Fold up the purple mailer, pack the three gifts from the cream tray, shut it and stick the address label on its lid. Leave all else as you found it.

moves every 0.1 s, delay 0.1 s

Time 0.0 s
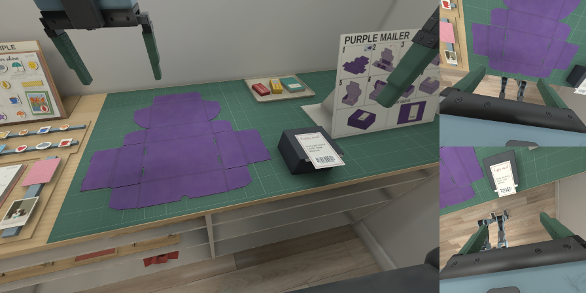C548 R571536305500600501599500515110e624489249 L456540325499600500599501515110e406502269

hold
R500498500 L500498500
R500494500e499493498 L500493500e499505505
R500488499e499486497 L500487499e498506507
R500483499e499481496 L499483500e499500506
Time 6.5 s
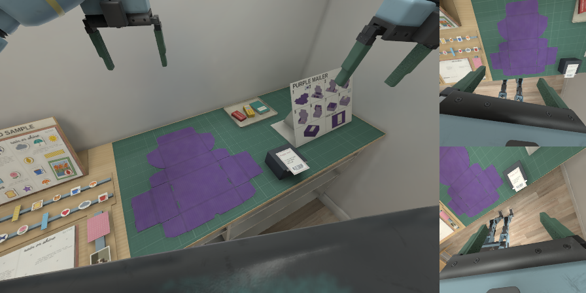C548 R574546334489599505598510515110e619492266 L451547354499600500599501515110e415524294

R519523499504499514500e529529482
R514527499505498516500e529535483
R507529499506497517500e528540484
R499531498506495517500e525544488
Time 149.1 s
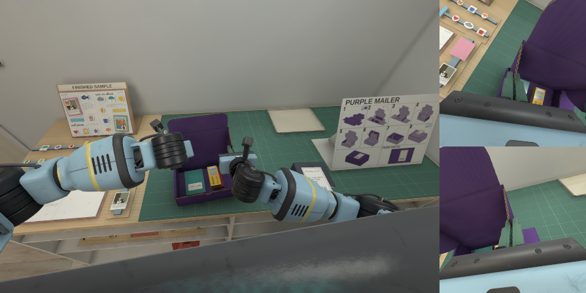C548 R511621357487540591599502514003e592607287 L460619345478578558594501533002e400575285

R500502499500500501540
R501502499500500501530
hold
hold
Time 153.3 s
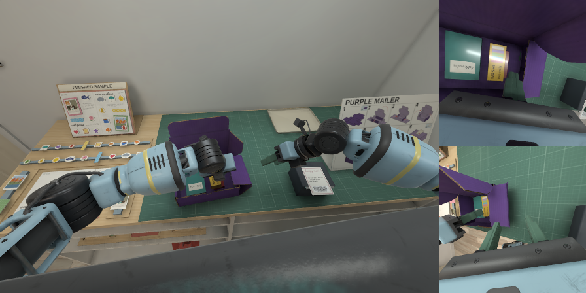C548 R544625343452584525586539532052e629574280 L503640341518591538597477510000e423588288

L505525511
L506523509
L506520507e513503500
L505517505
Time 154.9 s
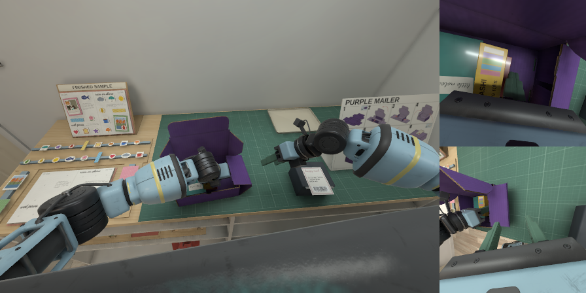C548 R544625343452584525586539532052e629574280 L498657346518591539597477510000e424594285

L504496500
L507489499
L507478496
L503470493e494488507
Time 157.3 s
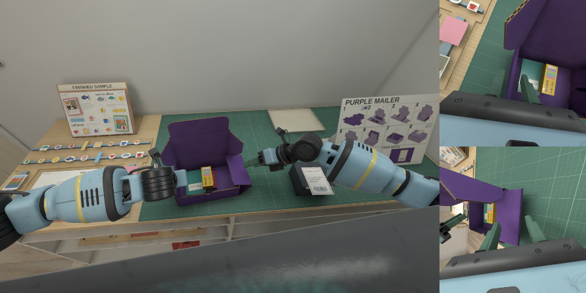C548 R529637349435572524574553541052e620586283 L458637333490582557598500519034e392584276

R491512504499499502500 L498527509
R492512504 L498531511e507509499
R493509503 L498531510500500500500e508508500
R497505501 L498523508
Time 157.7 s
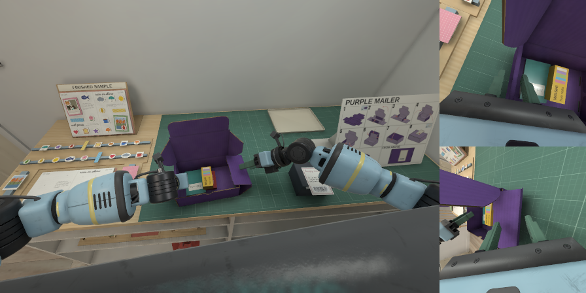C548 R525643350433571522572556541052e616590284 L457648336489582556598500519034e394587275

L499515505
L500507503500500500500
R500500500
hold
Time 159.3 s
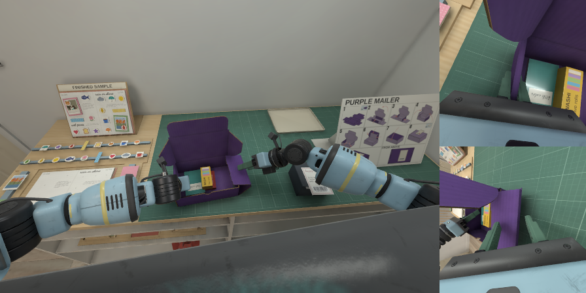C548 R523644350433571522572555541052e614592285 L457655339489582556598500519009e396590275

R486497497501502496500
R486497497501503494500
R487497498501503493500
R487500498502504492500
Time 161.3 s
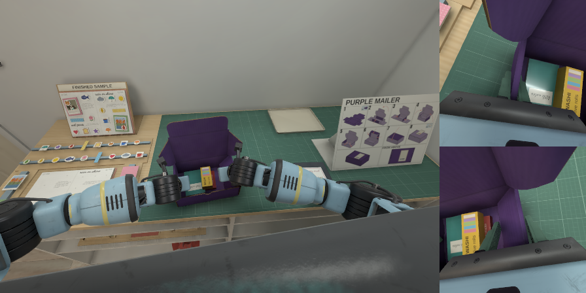C548 R510652350488582556598501519052e589602294 L457655339489582556598501519009e397590275

hold
hold
R506503502500500500460
R510505503500500500460
R508505502500500500460
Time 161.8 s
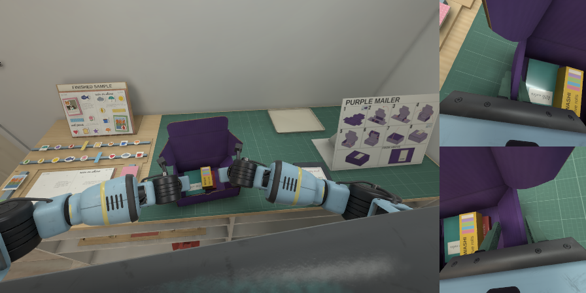C548 R511653351489582556598500520049e590603293 L457655339489582556598500519009e397590275

R504503501500500500466
R502500500
R499498499
R499497500
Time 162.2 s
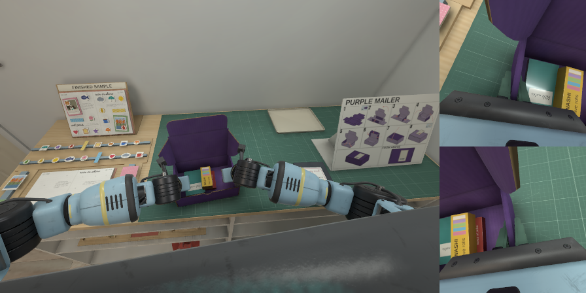C548 R514654351489582556598500519009e591603292 L457655339489582556598500519009e396590275

R499496500
R499495499
hold
R498497499
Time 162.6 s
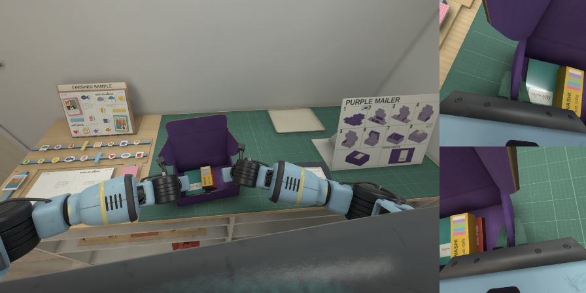C548 R514653351490582557598498519009e591602293 L457655339489582556598500519009e396590275

hold
hold
R499498500
hold
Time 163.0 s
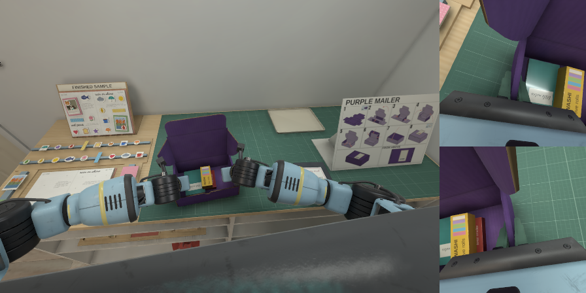C548 R514653351491582557598498519009e590602293 L457655339490582556598500519009e396590275

R499498499
R499499499499499503507 L500502500500500501507
R499501499 L498502500
R499504500500500502507 L498501501
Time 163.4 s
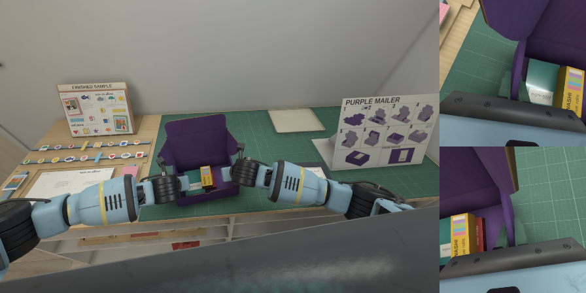C548 R513653352490582557598499519010e591602293 L457655339490582556598499519009e396590275

R499506500 L498501501
R500507500 L499503501
R500508500 L500505501
R500509500 L500507501
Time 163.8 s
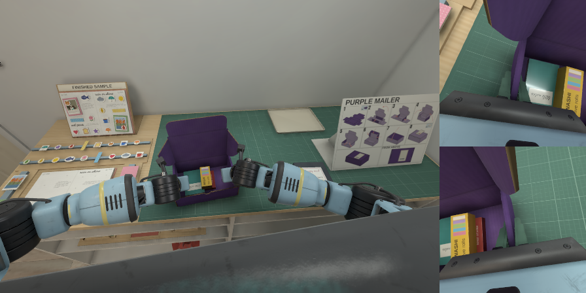C548 R513655352489581557598500519010e590603292 L456655339488582556598501519009e396590275

R500511500e499500500 L500510501
R500513499 L500512501
R500514499 L499513501
R500514500 L499514501500500499500
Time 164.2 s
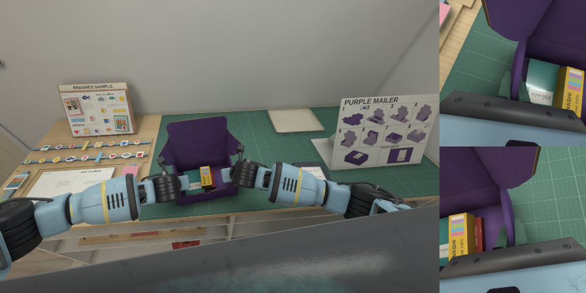C548 R513656353489581557598500519010e590603294 L456656340489582556598501519010e397590276

R500513500 L499514501
hold
hold
R500512500501499500490 L499513502502500500490
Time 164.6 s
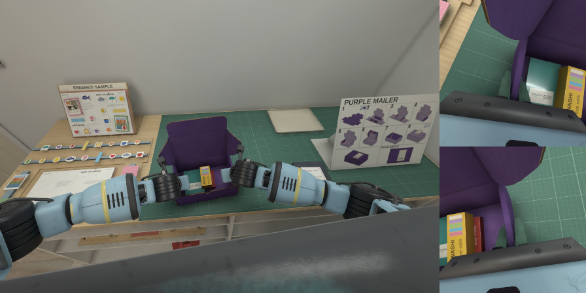C548 R513657353489582556598500519010e589603294 L456656340489583555598500519010e397590276

hold
R500512501 L499513502
R500513501 L499514502
hold
hold
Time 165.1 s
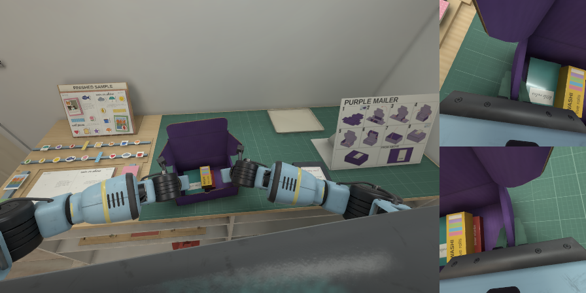C548 R513657353489582556598500519009e589603294 L456656340489583554598500519009e397590276

hold
R500511501501500501525 L499512502503500500525
R500510501 L499511502
R501509501 L498510502
R501508501 L498509502
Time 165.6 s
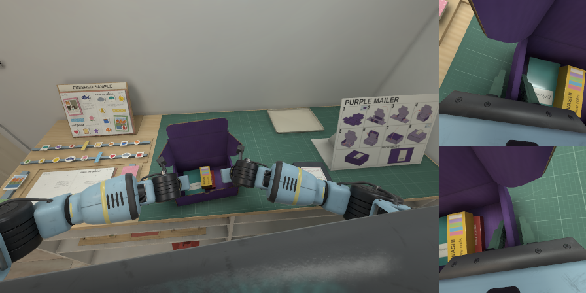C548 R513657352489583555598501519034e590603293 L457656340490583554598500519034e397590276

R501504501 L498506502
R501500501502500499500 L498502502
R501495501 L498496502
R501491501 L498492502
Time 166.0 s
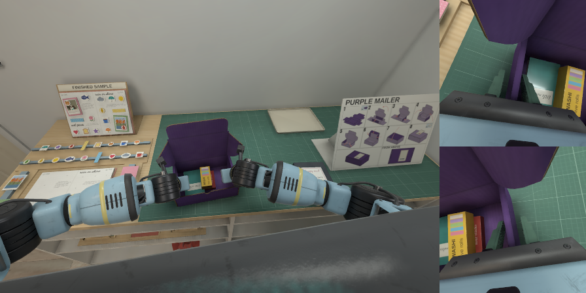C548 R513655351489582555598500519034e590603293 L456655339489583555598500519034e396590274

R501493500 L499493501
hold
hold
hold
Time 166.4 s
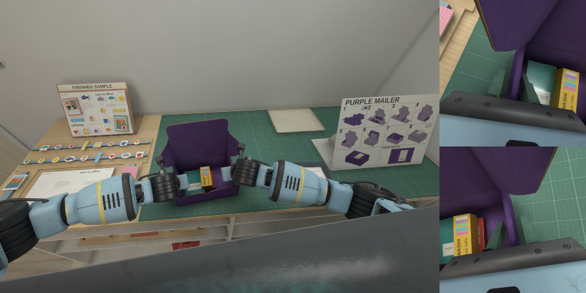C548 R513653352489582557598500519034e591602293 L456653340489582557598500519034e396590275

hold
hold
R500503499 L501503499499500500500
R500505499 L501504499
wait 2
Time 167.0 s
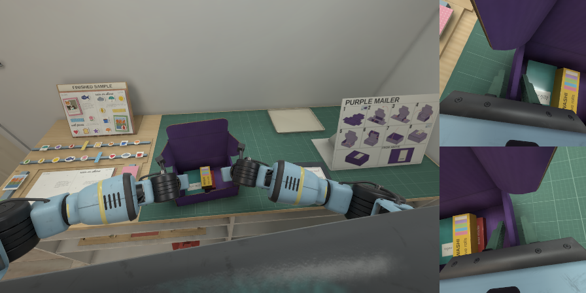C548 R513654352489582557598500519034e591602293 L456654339489582556598500519034e396590275

hold
R501489495500499500506 L500489495500500500506e495493502
R501476490 L500475490e491488502
R502466487 L501465486e490486502
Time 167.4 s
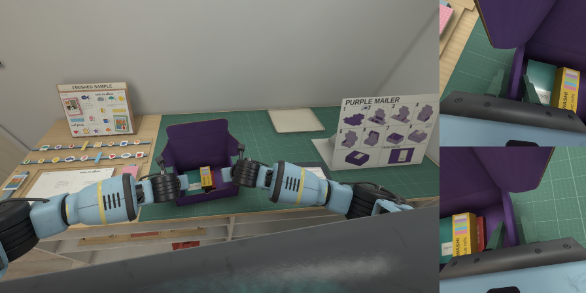C548 R513650350488582557598500520040e592601293 L456650338489582557598500519040e394587275

R504461484 L502461484e491486502
R508458483501497500500 L500458483499503500500e488483501
R513459484504492501500 L497455485498507501500e484477500
R517466490508483503500 L492454492495517502500e477468497
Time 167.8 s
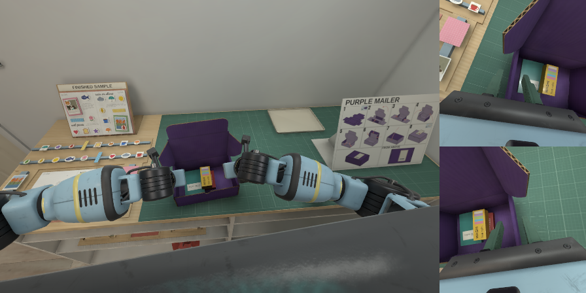C548 R516632344486580558597500523040e600595294 L457632331491582556599500516040e388579275

R518473497512475505500 L489454500493526503500e472461492
R517477503514472505500 L487458507492530504500e474461490
R513478507513473505500 L487463512493530503500e480465491
R506482515511477505500 L490476518494526502500
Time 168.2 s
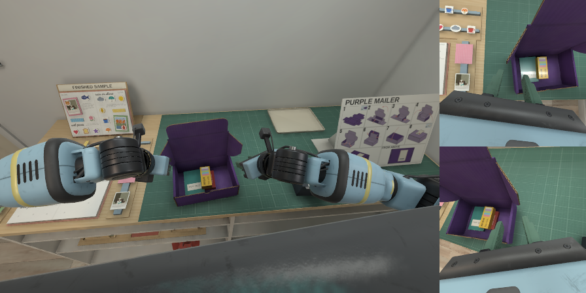C548 R522621343463569562585499552040e616586288 L452614331505586550599504483040e379566273

R500486520509483504500 L493488521495520502500
R498492515505491503500 L496495515497511501500
R499498505501497501500
L500501500
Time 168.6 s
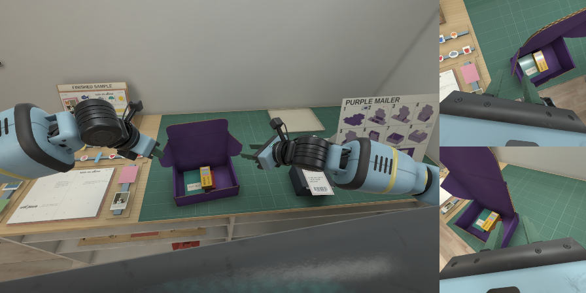C548 R523615349444559558569496572040e624578284 L449607338516590540589504455040e377559272

hold
R500501500500500500500
hold
hold
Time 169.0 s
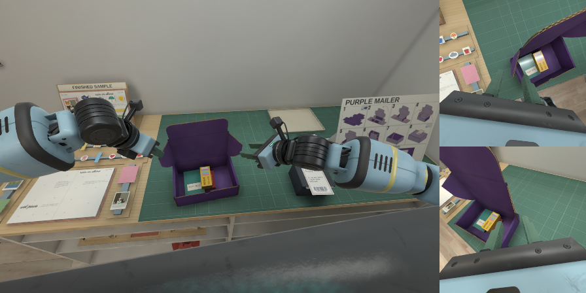C548 R523614349443559557569495573040e624578285 L449607339516590540589504455040e377559272

L500500500
hold
hold
R497506507500497500500 L502510502
R493512514500495500500 L504519505
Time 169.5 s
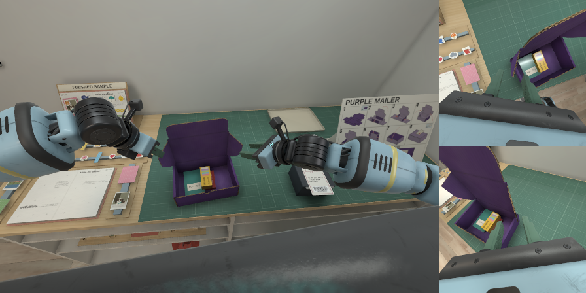C548 R523616351442559556567495574040e623578286 L449609339516590541589504455040e377560273

R489515516500496500500 L504523508
R487514515 L503521510
R488512512 L503519508
R491510509 L503515506
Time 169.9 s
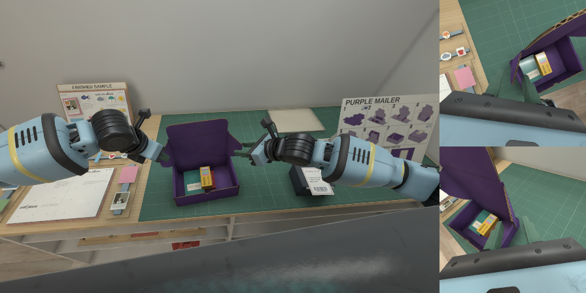C548 R518622357440559554564495576040e618581290 L451618342516590540589504455040e380565274

R495505504 L502508503
R498502501
R500500500 L500500500
hold
hold
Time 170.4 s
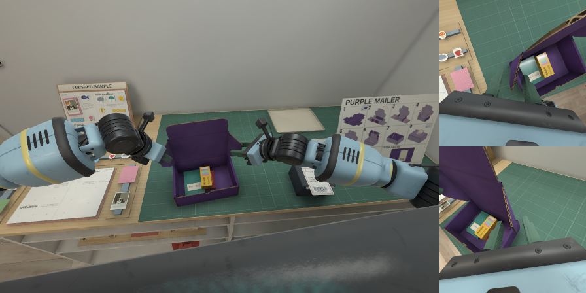C548 R516623358440559554565495576040e616582291 L451620343516590540589504455040e381566275

hold
R500499500 L500499500
R500498501e500496502
Re500496502 L499499500
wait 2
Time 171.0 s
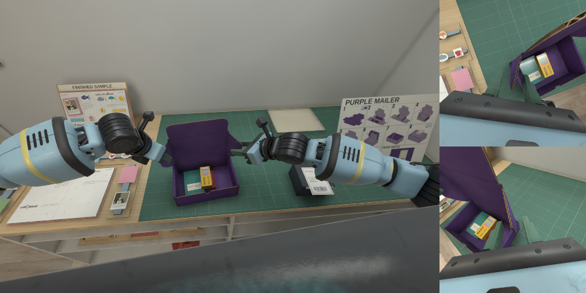C548 R516623358440559554565495576040e616581291 L451620344516590541589505455040e381566275

hold
R500500500500500500460 L500500500500500501460
hold
R500500500 L501500500500500500500
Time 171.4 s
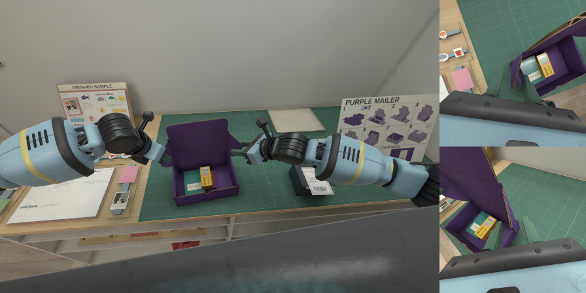C548 R516623358440559554565495576033e616581291 L451620343515590540589505455025e381566275

hold
hold
hold
hold
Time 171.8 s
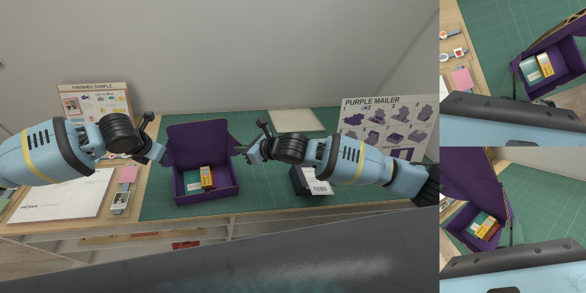C548 R516623358440559554565495576002e616581291 L451620343515590540589505455002e381566275

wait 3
R499500499500502500500 L501500500500497499500
R497500497500509501500 L502500499500491499500
R495501496500516501500 L505500498501484498500
R493501495500524502500 L507500497501476498500e512504510
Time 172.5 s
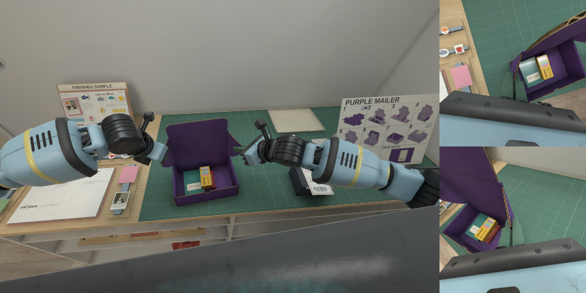C548 R516623357446559560572495569002e615584291 L452620343512590542593504464002e382566276

R491501495499530503500 L510500498500470497500e518505514
R490500496500531503500 L510501499501469497500
R491500496501529503500e455530502 L510501499502470497500
R492501497502526504500e460523501 L509502499503475497500
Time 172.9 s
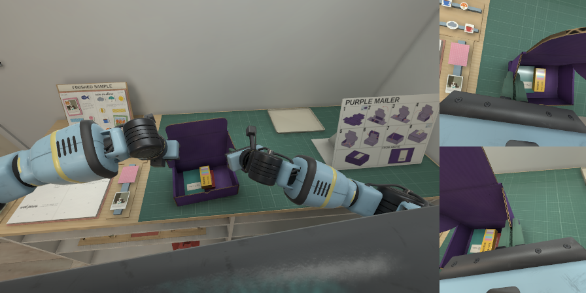C548 R512623355475557578595498532002e601600289 L456620342495589545600502508002e389569281

R495501497503520504500 L506502498504481498500
R497501497503512503500 L504502497504488499500
R499502497503506502500 L502502497503494499500
hold
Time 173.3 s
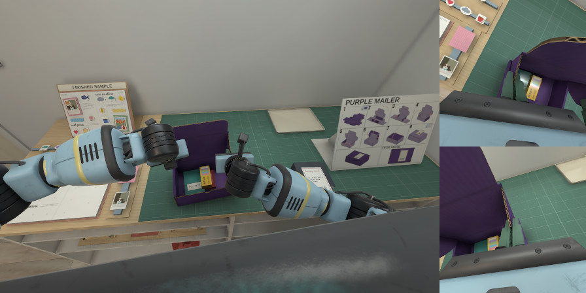C548 R509623353493553585600502507003e587608289 L459620342485587548595499532002e396573284

hold
hold
R501504498504500501500 L500503497504499500500
R502507495509501502500 L500505494509499501500
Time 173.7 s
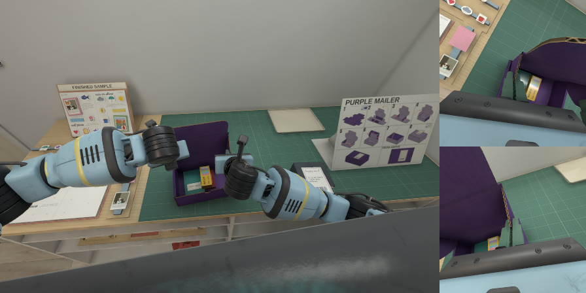C548 R509624353494552585600502506002e586608288 L459621341485586549594498533002e397573284

R503510493512501503500 L501507491513500502500
R503511492514501503500 L501508490514500502500
R504512492515500503500 L501509490515500503500
R504512493515500503500e507507486 L500510490515500503500e499511494
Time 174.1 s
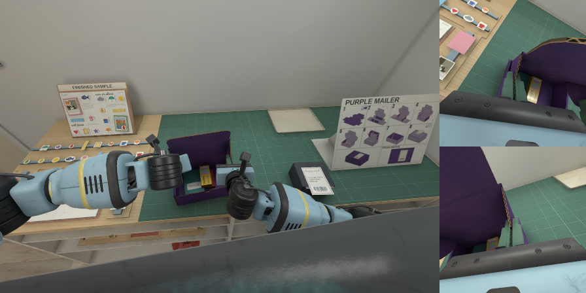C548 R510627350492533594600505507002e589612282 L460624338481574565595496532002e396577282

R504512493514500503500 L500510490514501502500e499510494
R504511494512500502500 L500509491513502502500
R504510496510499501500 L499507493510502502500
R503508498507499500500 L499506495507501502500
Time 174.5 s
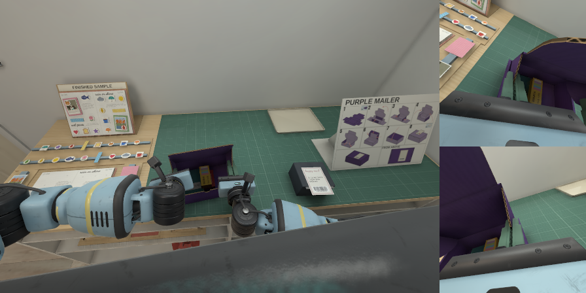C548 R511631347487510599599506512003e592615276 L460628334479556580596495528002e396583280

R503506499 L500503498504501500500
L500501499
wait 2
L499500499500500499540
R502503501499501500500 L499500499500500499540
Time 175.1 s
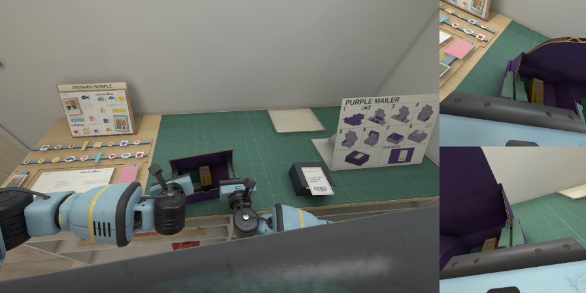C548 R511632346487506599599506513003e592615275 L460629333479553582596495527002e397584279

L500500499500500499540
L501500500500501499535
hold
L500500501500500500500
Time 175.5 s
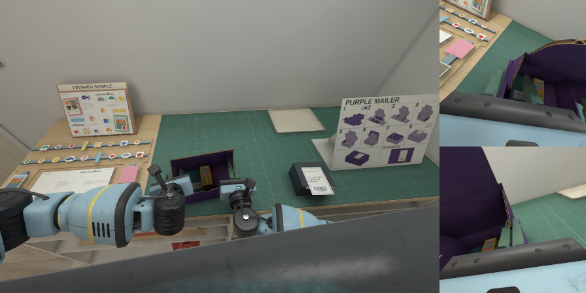C548 R511632346487506599599506512002e592615275 L460629333480553582596494527049e396584279

hold
hold
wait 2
L502494490
L505482472499501501500e500498501
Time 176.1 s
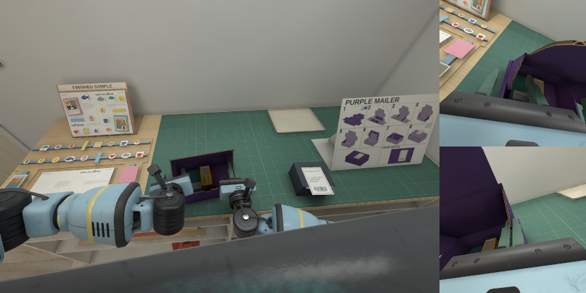C548 R511632346487506599599506512002e592615275 L460629333480553582596494527055e396584279

L495475465495504503500e488488499
L474473470488508507500e467472490
L464472482482515512500e455456484
L471469494479524514500e457446482
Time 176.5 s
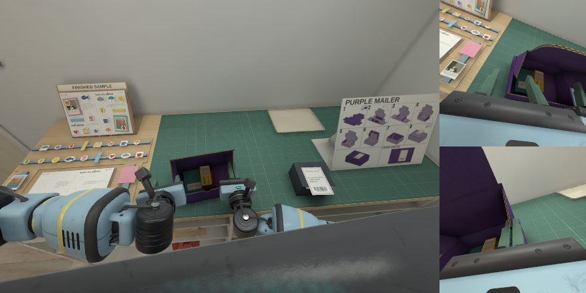C548 R511632346487506599599506512002e592615275 L456619320482559578598501521055e389579277

L485468503477529513500e467444485
L497466507478532512500e480448491
L503465509479533511500
L506466509479533511500
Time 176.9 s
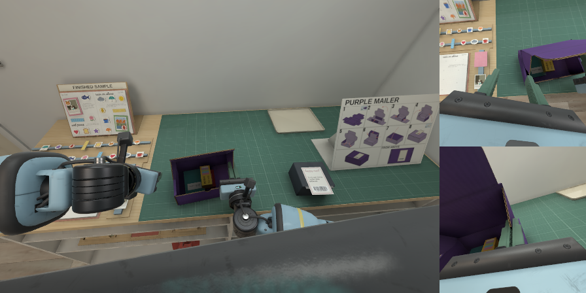C548 R511632347488506599599506512002e592615276 L449606320497580560595521477055e375556271

L517471513481533509500
L536482519484532507500
L549491524487529505500
L555497526490527503500
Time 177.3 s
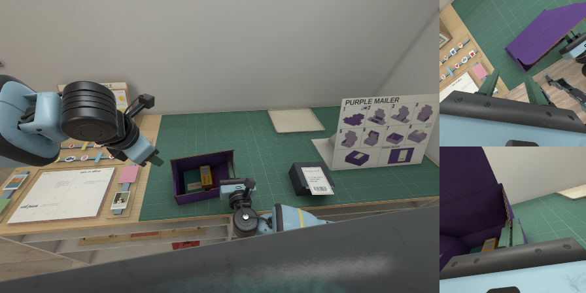C548 R511632347488506599599506512002e592615276 L457594326509594534568519429055e381543278

L556499526492525501500e553497534
L555500525492524501500
L545505521494520501500
L530515514496513501500
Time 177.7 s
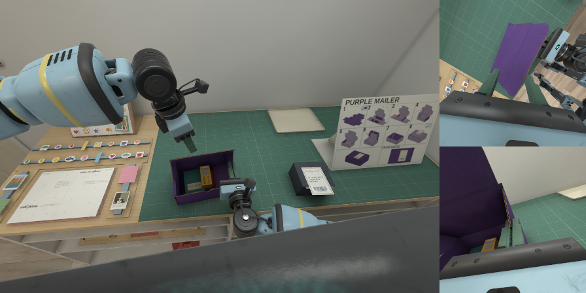C548 R511632346488506599599505512002e592615275 L483593339516598513531507405055e410542296

L515521506498507501500
L506521499
L502518494501500500500
L501515491502499500500
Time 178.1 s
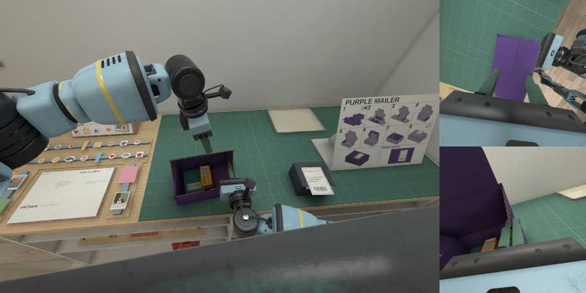C548 R511632346488506599599506512002e592615275 L490601340516598508522505403055e415547297

L501515491503500500500
L501517491503500501500
L501520493
L500522496e499507500
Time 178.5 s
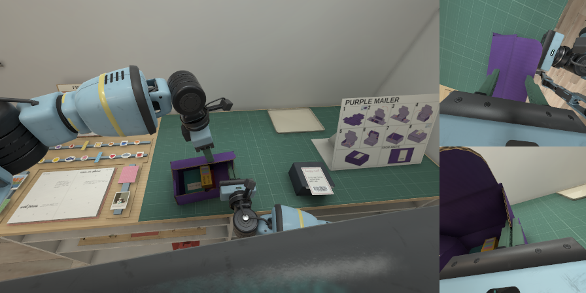C548 R511633346487505599599505512002e592615275 L491606337516598511522508403055e413549297

L499521500
L499520503
L498518505
L498517507500500500500
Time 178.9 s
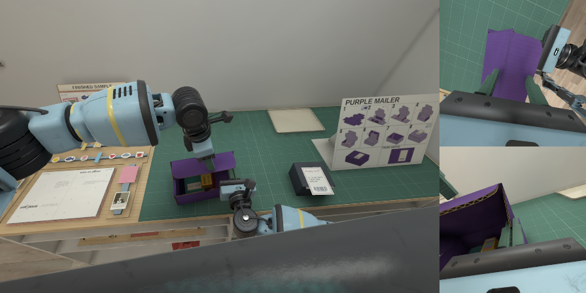C548 R511632346488506599599505512002e592615275 L491614336515598511522508403056e414553297

L497515508497500499500
L497516509494499498500
L497516509492499498500
L497515509490500498500
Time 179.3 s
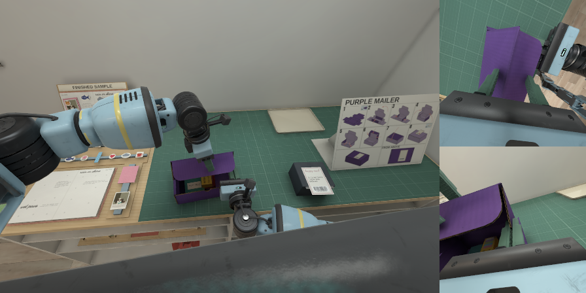C548 R511633347488507599599505512003e592615276 L490618338517598506522503403056e415556297

R499498500 L497514508489500498500
L497513507490500498500
L497511504493500499500
hold
